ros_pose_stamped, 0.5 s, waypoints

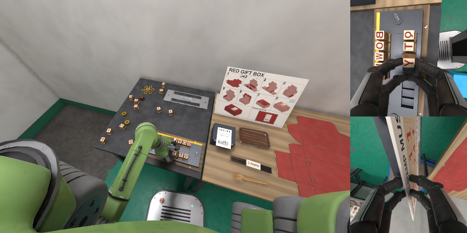R -18 -672 1117, -10 -36 -93, 98 14 -16, 0, tips 18 -7 146, 18 7 146, -18 7 146, -18 -6 146. L 339 62 874, 12 -33 -94, -98 11 -17, 18, tips 19 17 146, 18 -17 146, -18 -6 143, -18 6 143. Base. Head 8 55. Camera 101 7 1546, 57 8 -82, 14 -99 0
right_pose: {position: {x: -0.0183, y: -0.6723, z: 1.1171}, orientation: {x: 0.635, y: 0.749, z: -0.172, w: 0.080}}
right_gripper: {position: 0.0000}
right_thumb: {thumb_x: 0.0182, thumb_y: -0.0067, thumb_z: 0.1456}
right_index: {index_x: 0.0184, index_y: 0.0071, index_z: 0.1459}
right_middle: {middle_x: -0.0184, middle_y: 0.0073, middle_z: 0.1459}
right_ring: {ring_x: -0.0184, ring_y: -0.0064, ring_z: 0.1459}
left_pose: {position: {x: 0.3395, y: 0.0620, z: 0.8738}, orientation: {x: 0.644, y: -0.744, z: 0.166, w: 0.061}}
left_gripper: {position: 0.0184}
left_thumb: {thumb_x: 0.0185, thumb_y: 0.0172, thumb_z: 0.1465}
left_index: {index_x: 0.0184, index_y: -0.0172, index_z: 0.1460}
left_middle: {middle_x: -0.0184, middle_y: -0.0058, middle_z: 0.1428}
left_ring: {ring_x: -0.0184, ring_y: 0.0058, ring_z: 0.1428}
base: {forward: 0.0000, left: 0.0000, turn_left: 0.000}
head: {pan: 0.140, tilt: 0.959}

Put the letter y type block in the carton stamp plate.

right_pose: {position: {x: -0.0186, y: -0.6719, z: 1.1187}, orientation: {x: 0.633, y: 0.750, z: -0.177, w: 0.077}}
right_gripper: {position: 0.0005}
right_thumb: {thumb_x: 0.0179, thumb_y: 0.0174, thumb_z: 0.1306}
right_index: {index_x: 0.0184, index_y: -0.0290, index_z: 0.1219}
right_middle: {middle_x: -0.0194, middle_y: -0.0276, middle_z: 0.1230}
right_ring: {ring_x: -0.0184, ring_y: 0.0307, ring_z: 0.1188}
left_pose: {position: {x: 0.3370, y: 0.0618, z: 0.8665}, orientation: {x: 0.646, y: -0.752, z: 0.129, w: 0.027}}
left_gripper: {position: 0.0039}
left_thumb: {thumb_x: 0.0185, thumb_y: 0.0041, thumb_z: 0.1412}
left_index: {index_x: 0.0184, index_y: 0.0029, index_z: 0.1379}
left_middle: {middle_x: -0.0184, middle_y: 0.0026, middle_z: 0.1387}
left_ring: {ring_x: -0.0184, ring_y: -0.0026, ring_z: 0.1387}
head: {pan: 0.140, tilt: 0.956}
